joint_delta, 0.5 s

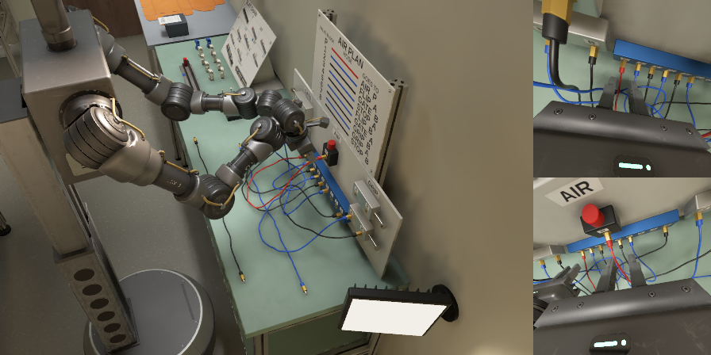R joints 33 -2 -18 91 13 -99 13, 645 -148 230, 42 3 -91, -11 -99 -8, 22. L joints 38 -8 -30 64 -9 -78 36, 668 23 137, 42 -4 -91, -7 -100 1, 22. Torso joints 940. Base. Camera 119 -1053 1177, 27 65 -71, 92 -38 0

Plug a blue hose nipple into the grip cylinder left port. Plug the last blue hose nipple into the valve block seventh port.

R400693375722543388754500 L401572445838527244646500 B500500500
